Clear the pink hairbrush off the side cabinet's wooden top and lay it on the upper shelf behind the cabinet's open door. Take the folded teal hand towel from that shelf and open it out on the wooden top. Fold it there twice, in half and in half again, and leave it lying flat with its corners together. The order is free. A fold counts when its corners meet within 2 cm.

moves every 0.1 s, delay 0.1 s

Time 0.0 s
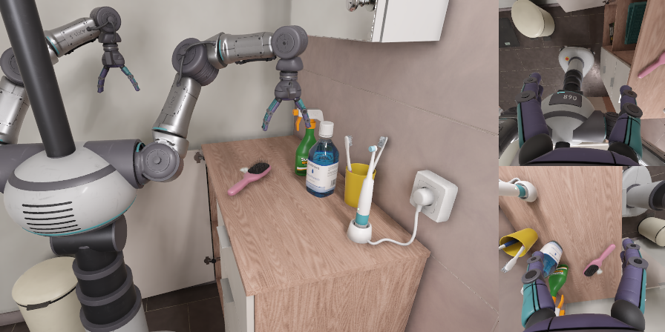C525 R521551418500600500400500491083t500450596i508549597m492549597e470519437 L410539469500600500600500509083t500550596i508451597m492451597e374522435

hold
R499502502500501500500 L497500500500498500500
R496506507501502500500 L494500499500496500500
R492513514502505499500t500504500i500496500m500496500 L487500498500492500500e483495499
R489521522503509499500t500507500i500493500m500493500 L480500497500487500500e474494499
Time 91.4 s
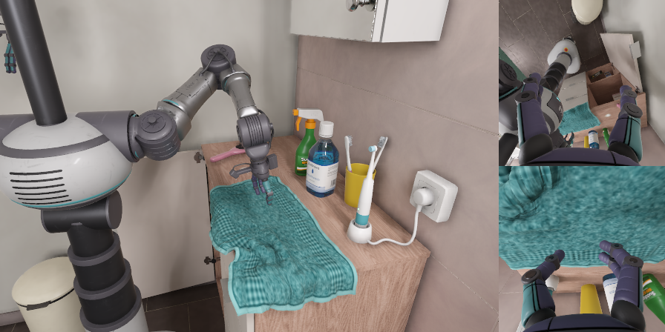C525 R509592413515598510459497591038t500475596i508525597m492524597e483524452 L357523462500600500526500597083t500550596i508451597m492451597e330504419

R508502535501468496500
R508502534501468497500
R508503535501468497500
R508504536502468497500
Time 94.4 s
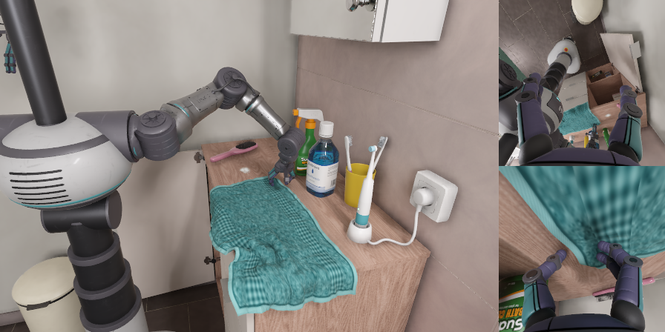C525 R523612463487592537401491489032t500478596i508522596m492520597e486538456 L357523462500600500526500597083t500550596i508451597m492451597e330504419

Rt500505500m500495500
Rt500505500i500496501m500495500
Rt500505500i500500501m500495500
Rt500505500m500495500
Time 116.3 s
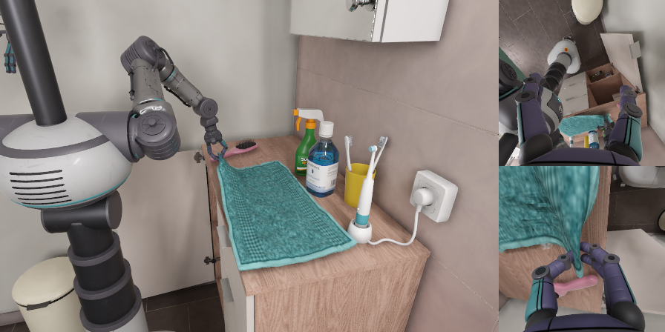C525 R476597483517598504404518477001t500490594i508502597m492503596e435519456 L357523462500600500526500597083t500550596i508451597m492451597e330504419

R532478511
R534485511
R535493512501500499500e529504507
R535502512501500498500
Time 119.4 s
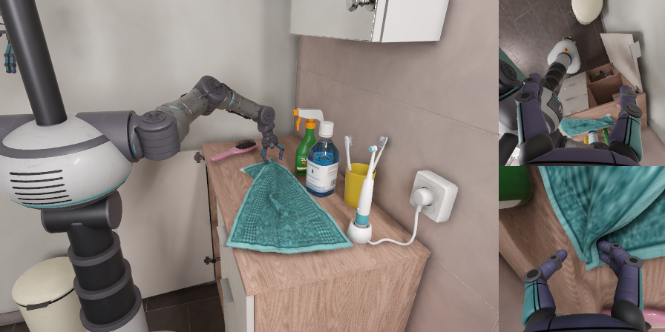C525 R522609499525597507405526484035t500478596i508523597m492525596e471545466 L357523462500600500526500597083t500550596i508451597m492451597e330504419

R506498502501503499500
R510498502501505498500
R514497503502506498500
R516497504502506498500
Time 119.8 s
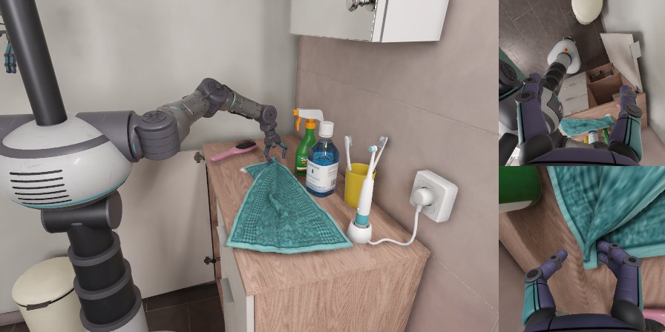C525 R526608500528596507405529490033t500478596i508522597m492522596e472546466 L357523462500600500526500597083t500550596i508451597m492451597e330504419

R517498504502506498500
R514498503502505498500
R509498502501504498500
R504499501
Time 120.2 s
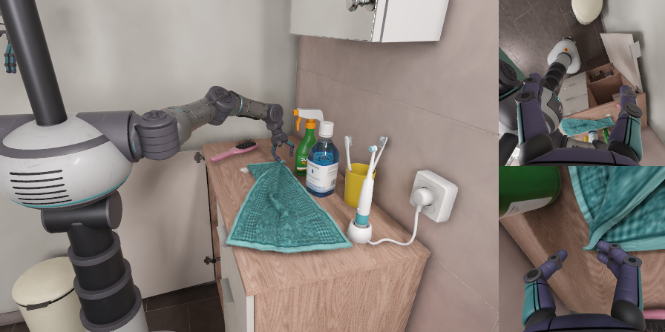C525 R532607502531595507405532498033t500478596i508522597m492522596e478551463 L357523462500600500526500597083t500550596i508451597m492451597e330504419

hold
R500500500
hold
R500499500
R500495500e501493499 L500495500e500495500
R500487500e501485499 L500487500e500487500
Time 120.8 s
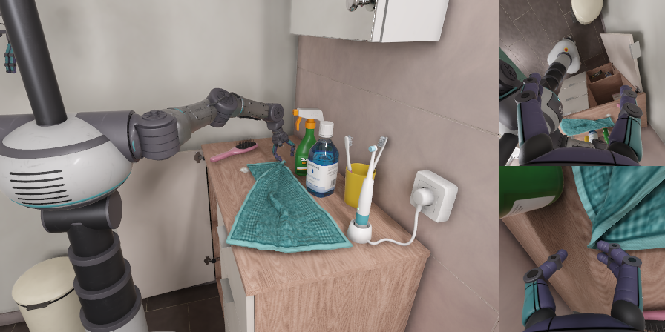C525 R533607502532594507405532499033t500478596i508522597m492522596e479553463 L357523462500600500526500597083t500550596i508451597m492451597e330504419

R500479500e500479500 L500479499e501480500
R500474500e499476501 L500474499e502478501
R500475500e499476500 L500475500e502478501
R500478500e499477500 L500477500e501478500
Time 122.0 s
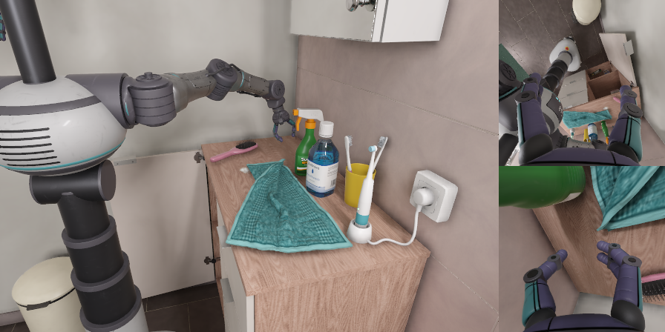C525 R533588502532594507405532499033t500478596i508522597m492522596e479534463 L357505462500600500526500597083t500550596i508451597m492451597e330485419

R496499496501500501500
R490499491t500498500i500502500m500502500
R482499482502501502500t500496500i500503500m500503500
R475499474503501504500i500503500
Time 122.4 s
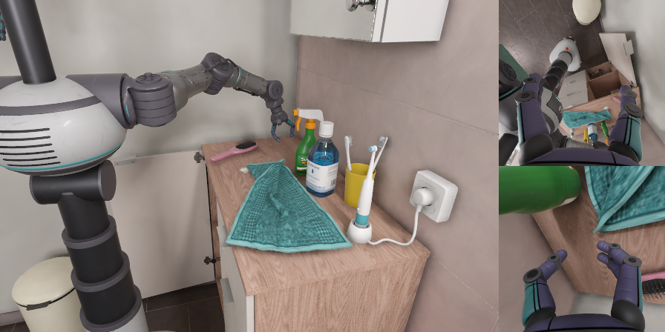C525 R530588499531595508405531499034t500477596i508522597m492523596e476530464 L357505462500600500526500597083t500550596i508451597m492451597e330485419

R471500466503501506500
R471502460504500508500
R476504455504499511500
R482507451505498515500e535466464 L500499499
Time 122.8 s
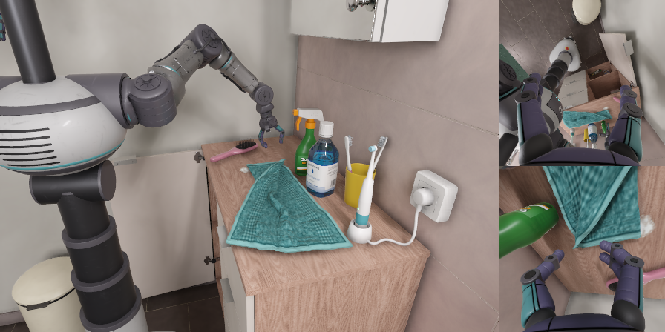C525 R518589485522597513402522501039t500474596i508525597m492525596e470513463 L357505462500600500526500597083t500550596i508451597m492451597e330485419

R487510448506496518500e550476453
R491512448507494520500
R493512448507493521500
R493512447507494521500e534509461
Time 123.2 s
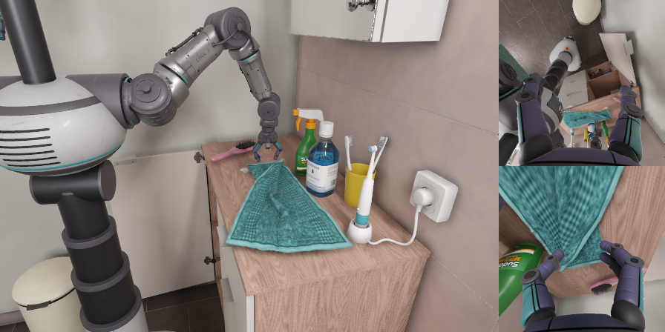C525 R513593464495597523400496496039t500474596i508525597m492525596e488502444 L357505462500600500526500597083t500550596i508451597m492451597e330485419

R493512447506496517500e523512474
R494510447505499512500e515512486
R495508447503503505500e509509493
R497507447500507497500e506507495
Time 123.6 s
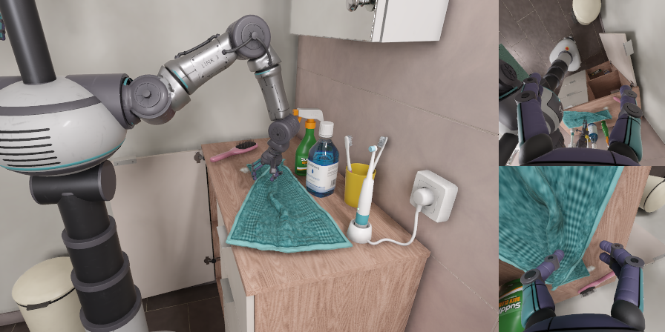C525 R509598438473591531404474492039t500474596i508525597m492525596e500508432 L357505462500600500526500597083t500550596i508451597m492451597e330485419

R498506447498510491500e505505495
R498505447496512488500e506506492
R496504450494513488500e507510493
R493505454493512488500e507513497
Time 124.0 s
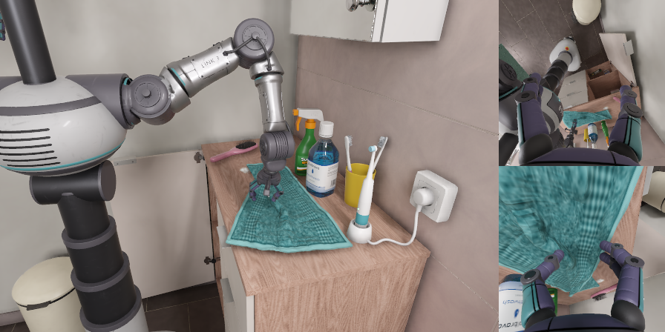C525 R509600419489595530401487507039t500474596i508525597m492525596e502510429 L357505462500600500526500597083t500550596i508451597m492451597e330485419

R487505461491509489500
R482505470488507491500
R478505479487505494500
R478505485487503496500
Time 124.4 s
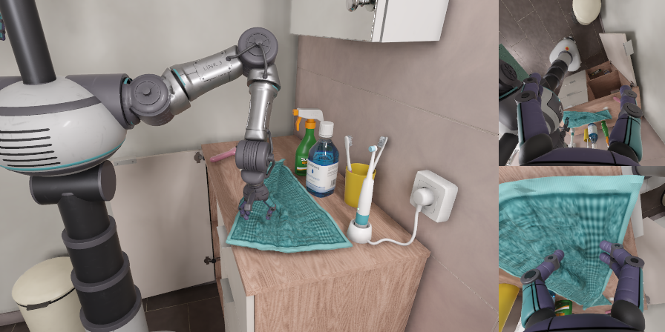C525 R503602403506598516402503521039t500474596i508525597m492525596e505514428 L357505462500600500526500597083t500550596i508451597m492451597e330485419

R483503491490501498500
R489502494494501499500
R495501497497501499500
hold
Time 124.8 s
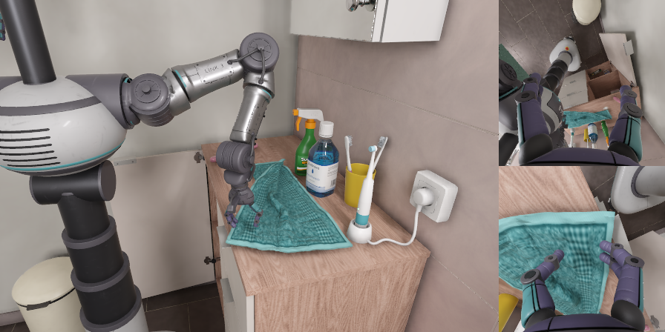C525 R497604399510599504403508523039t500474596i508525597m492525596e505517429 L357505462500600500526500597083t500550596i508451597m492451597e330485419

hold
R498502500500499500500
R495505500500499499500
R490509500500498499500t500501500m500499500
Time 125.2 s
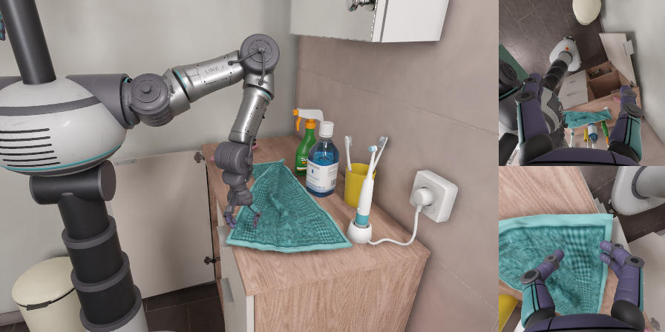C525 R496605399510599503403509522039t500474596i508525597m492525596e505517429 L357505462500600500526500597083t500550596i508451597m492451597e330485419

R488513500500498499500
R488515499500498499500
R491515500
R495512500500499499500
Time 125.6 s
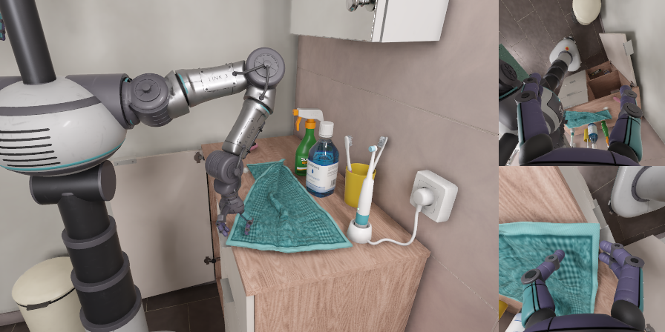C525 R491610399512599503403511520038t500475596i508525597m492524596e508524426 L357505462500600500526500597083t500550596i508451597m492451597e330485419

R498507500
R500503500
R500501500
hold
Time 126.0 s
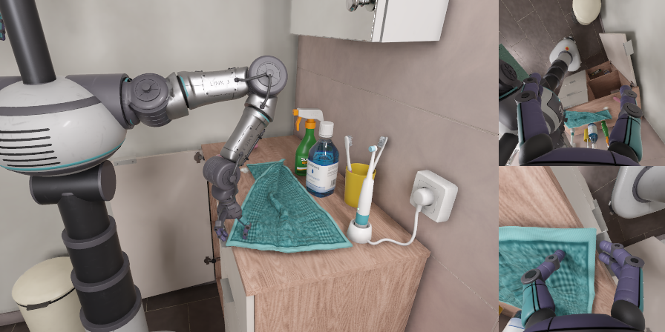C525 R490613399512599503402512519038t500475596i508525597m492524596e509527424 L357505462500600500526500597083t500550596i508451597m492451597e330485419

Rt500502500i500498500m500499500
Rt500505500i500495500m500495500
hold
Rt500505500i500495500m500495500
Rt500505500i500495500m500495500
Rt500505500i500495500
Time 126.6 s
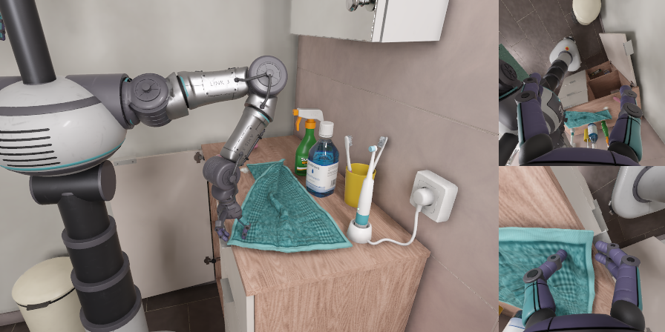C525 R490613399512599503402512519029t500478596i508519597m492519596e509527424 L357505462500600500526500597083t500550596i508451597m492451597e330485419

Rt500505500i500495500m500496500
Rt500505500i500495500m500495500
Rt500505500i500495500m500499500
Rt500506500i500495500
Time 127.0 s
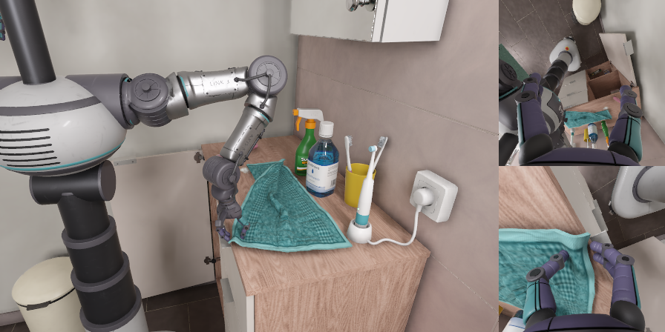C525 R490613399512599503402512519023t500481596i508514597m492517597e509527424 L357505462500600500526500597083t500550596i508451597m492451597e330485419

Rt500506500i500495500
Rt500506500i500495500
Rt500507500i500500499
Rt500508497i500494498m500494499
Rt500522489i500482492m500482494
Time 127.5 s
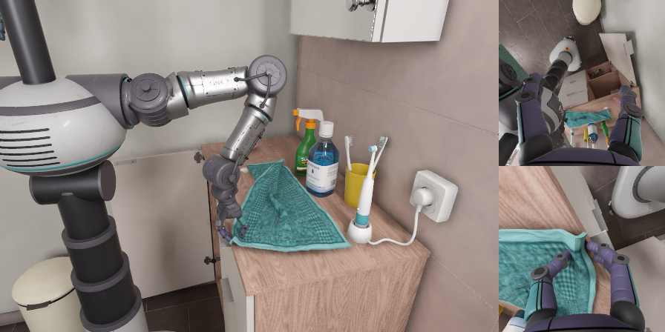C525 R490612399513599503403512519018t500485597i508511597m492518597e509527424 L357505462500600500526500597083t500550596i508451597m492451597e330485419

Rt500531477i500473484m500473486
Rt500527477i500471481m500470483
R503498500t500521481
R504495500t500520482
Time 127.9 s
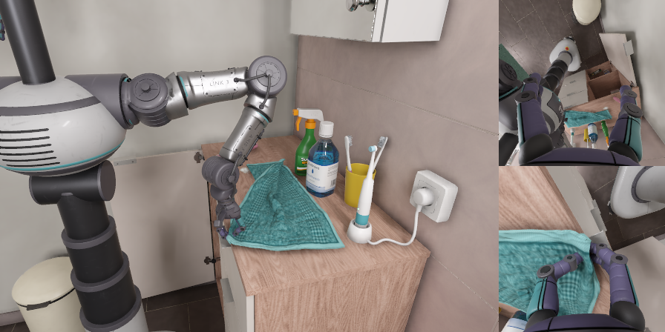C525 R490613399512599503402511519002t500498591i508508596m492514596e509527424 L357505462500600500526500597083t500550596i508451597m492451597e330485419

R505490500t500520483m500476486
R507484500500499500500t500517488i500475486m500481490
R511478500499497501500t500511493i500480490m500486494e491476513
R514474500499496501500t500507497i500484493m500490496
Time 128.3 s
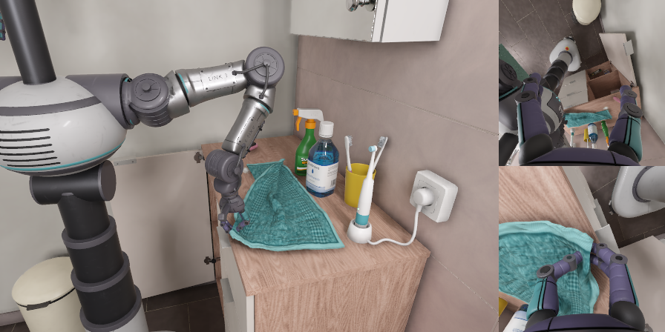C525 R493608399512599503402511518001t500498592i508509597m492510595e508523427 L357505462500600500526500597083t500550596i508451597m492451597e330485419

R516475500499496501500
R515478500499496501500t500508496
R511484499t500509496i500484492m500488495
R507489499500498500500
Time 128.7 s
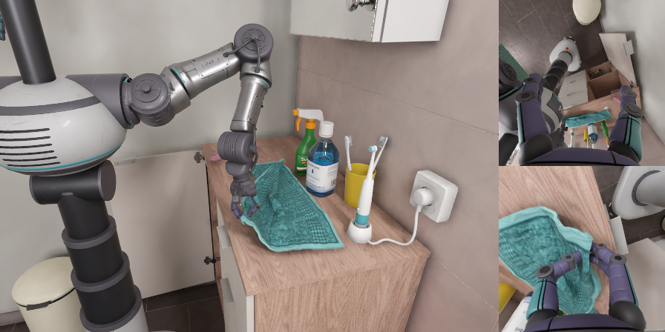C525 R499597399510599502401510512001t500497592i508509597m492511596e502511433 L357505462500600500526500597083t500550596i508451597m492451597e330485419

Ri500483492
hold
R500500500
Rt500510495
hold
R501499500
R504497500500499500500
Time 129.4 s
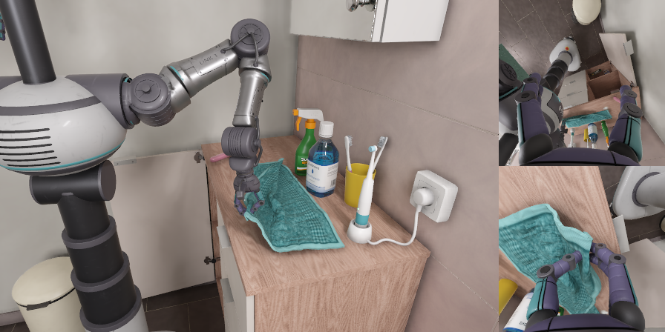C525 R500596399510599503401510511001t500497592i508508598m492511596e501510433 L357505462500600500526500597083t500550596i508451597m492451597e330485419

R508495499500498500500
R516490498500496498500
R523486498500494497500
R530486497500492497500e496492500
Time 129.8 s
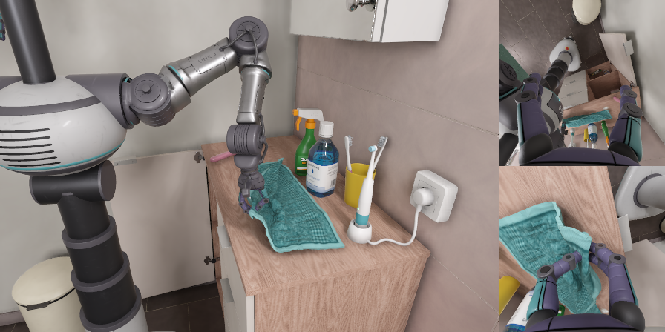C525 R504594399511599503401511508001t500497593i508508598m492511596e500509434 L357505462500600500526500597083t500550596i508451597m492451597e330485419

R534488496500492496500e499496497
R536496495500492496500e505503494
R537504495501492496500
R537511495501492496500
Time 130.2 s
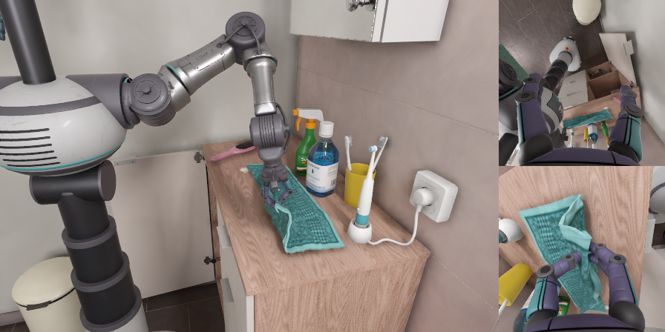C525 R518589397516599505401516496001t500497593i508508598m492511596e500508433 L357505462500600500526500597083t500550596i508451597m492451597e330485419

R536516495501493495500
R532520496501494496500
R528522496501496497500
R523523496
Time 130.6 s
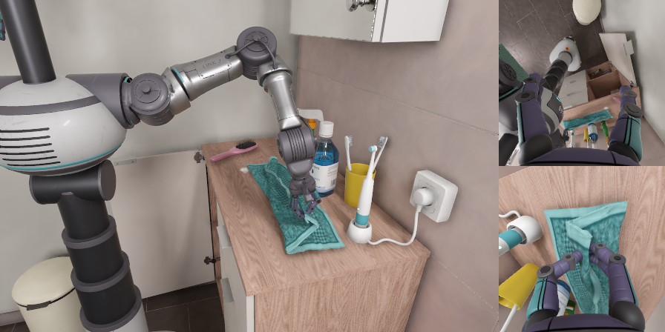C525 R533596395521597508403522486001t500497593i508508598m492511596e505515428 L357505462500600500526500597083t500550596i508451597m492451597e330485419

R518523496500499499500
R514522497
R512519498
R509513498
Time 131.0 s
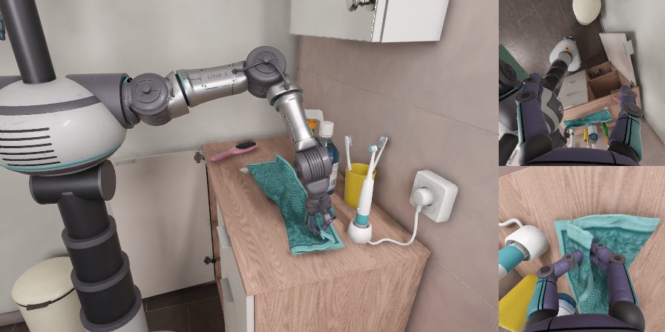C525 R541606394522597509404524484001t500496593i508508598m492511596e509524422 L357505462500600500526500597083t500550596i508451597m492451597e330485419

R505508499
R502504499
hold
hold
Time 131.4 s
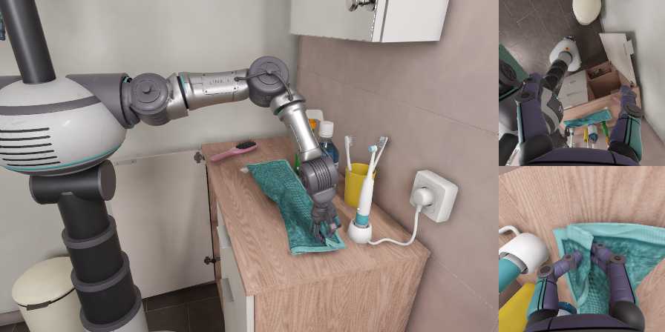C525 R544610393522597509404524484001t500497593i508508598m492511596e510528420 L357505462500600500526500597083t500550596i508451597m492451597e330485419

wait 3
R498496501
R495492501
R491485501
R488479502
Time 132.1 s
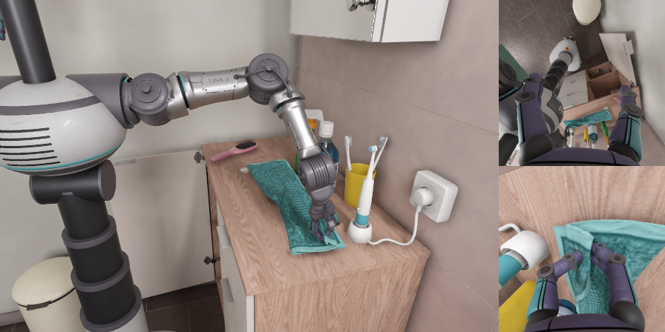C525 R542607394523597509404524484001t500496593i508508598m492511596e510527421 L357505462500600500526500597083t500550596i508451597m492451597e330485419

R483474504500501501500e492476512
R478472505499503502500
R473473506499505504500
R469476506499506505500
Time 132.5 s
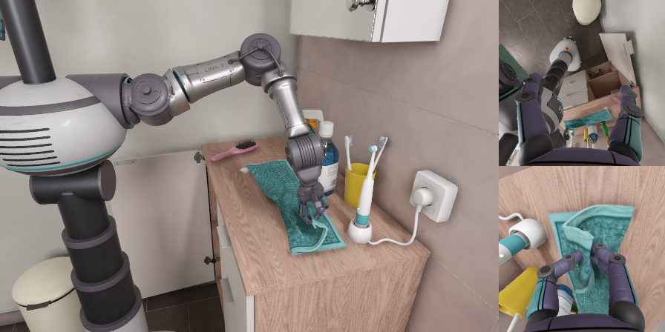C525 R534597395521597508403522487001t500497593i508508598m492511596e506517426 L357505462500600500526500597083t500550596i508451597m492451597e330485419

R467482505499506504500
R466488504499505503500
R467494503499503503500
R471499503
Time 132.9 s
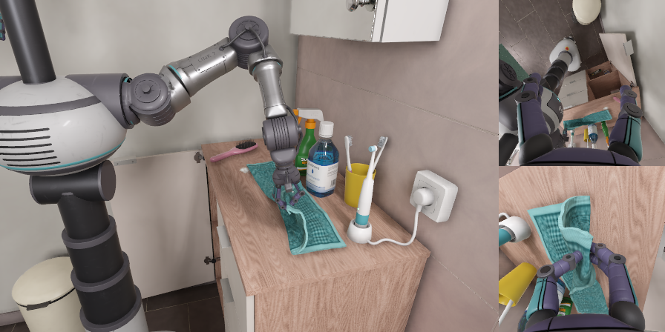C525 R520590397516599505402516495001t500497593i508508598m492511596e501509432 L357505462500600500526500597083t500550596i508451597m492451597e330485419

R482503501
R495505499
R511506498
R523507497
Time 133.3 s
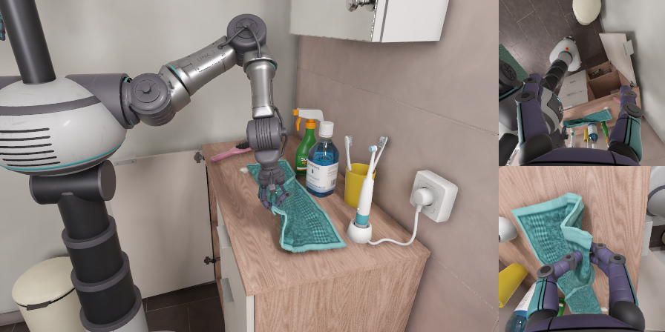C525 R516591398515599504401515495001t500497593i508508598m492511596e500509433 L357505462500600500526500597083t500550596i508451597m492451597e330485419

R529510496501498498500
R531513495501496497500
R531516494501494496500e512516484
R529518493501493495500
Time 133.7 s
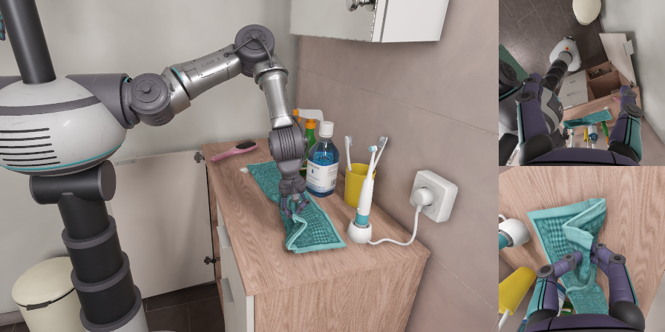C525 R527596396518598506402518491001t500497593i508508598m492511596e503513430 L357505462500600500526500597083t500550596i508451597m492451597e330485419

R525520494502495496500
R521521495501497497500
R516520496501498498500
R512517496
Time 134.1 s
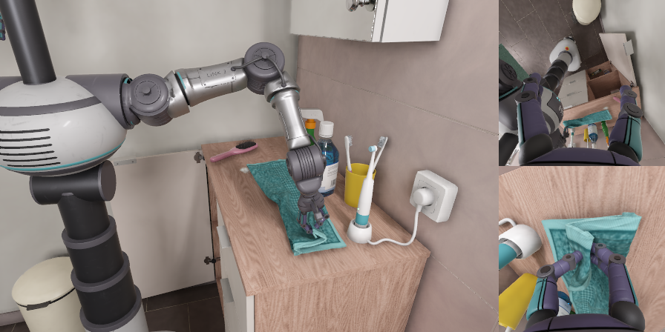C525 R537605394522597509404523485001t500497593i508508598m492511596e508521423 L357505462500600500526500597083t500550596i508451597m492451597e330485419

R508512497
R505507498
R502503499
hold
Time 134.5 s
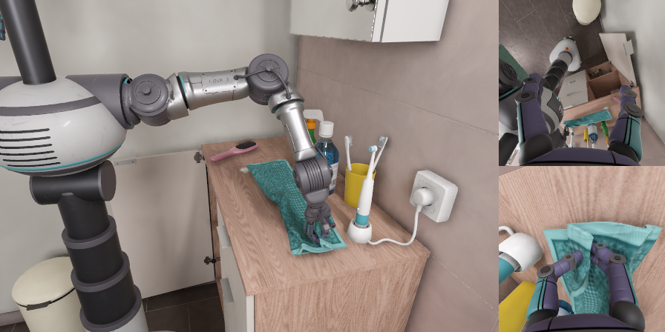C525 R540609393522597510404524485001t500497593i508508598m492511596e510527420 L357505462500600500526500597083t500550596i508451597m492451597e330485419

R500500500
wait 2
R502498500
R504496501
R507495501499503500500
